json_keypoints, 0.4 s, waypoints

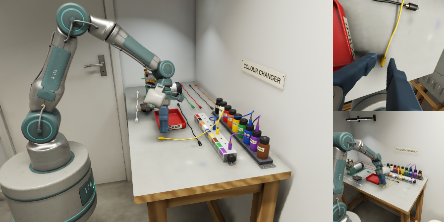R 494 79 45, -1 -37 -93, -4 -93 37, 30. Base. Camera 577 -801 506, -7 92 -39, 100 6 -4
{"arm": {"points": [494.6, 123.2, 156.9, 494.8, 102.1, 36.1, 493.0, 55.2, 54.8]}, "base": [0.0, 0.0, 0.000]}

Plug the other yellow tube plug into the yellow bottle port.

{"arm": {"points": [496.7, 117.1, 122.0, 496.8, 87.0, 4.7, 496.4, 57.8, 16.4]}, "base": [0.0, -0.2, 0.000]}
